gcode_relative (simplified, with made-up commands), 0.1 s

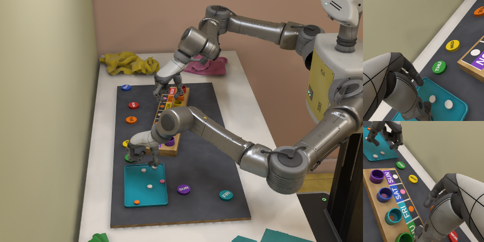R 666 -23 123, 0 0 -100, 92 40 0, 26, tips 14 19 125, 17 76 123, 6 47 79, -11 43 70. L 765 251 51, 5 -2 -100, -90 42 -5, 21, tips 15 -25 122, 17 -77 124, 7 -47 80, -11 -43 71. Base. Camera 748 1506 1015, -7 -84 -54, -100 8 0

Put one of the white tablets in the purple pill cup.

T1 G91 G1 X0.0 Y0.0 Z0.0 A0.0 B0.0 C0.0 S22.3
T1 M100 (thumb) 0.9 3.0 0.1
T2 G91 G1 X0.0 Y0.0 Z0.0 A0.0 B0.0 C0.0 S20.8
